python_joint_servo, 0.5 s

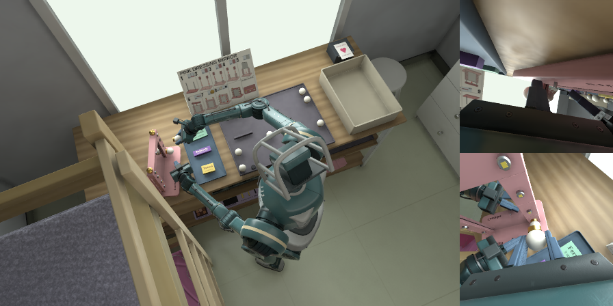R joints 67 29 -70 75 58 -55 18, 658 -115 173, 55 29 -78, 45 -89 -1, 35. L joints 31 -12 -13 51 26 -29 146, 653 -30 37, 72 -48 -51, 55 83 0, 0. Torso joints 421. Base. Camera -21 467 1800, 22 -35 -91, -90 -43 -6
right.servo_j([1.161, 0.503, -1.223, 1.302, 1.006, -0.955, 0.322])
right.gripper.move(0.035)
left.servo_j([0.548, -0.207, -0.232, 0.896, 0.449, -0.511, 2.557])
left.gripper.move(0.000)
torso.move(0.421)
base.move(0.000, 0.000, 0.000)

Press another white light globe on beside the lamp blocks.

right.servo_j([1.167, 0.405, -1.251, 1.169, 0.941, -0.809, 0.342])
right.gripper.move(0.001)
left.servo_j([0.566, -0.208, -0.229, 0.810, 0.441, -0.519, 2.559])
torso.move(0.419)
base.move(0.000, 0.000, -0.001)
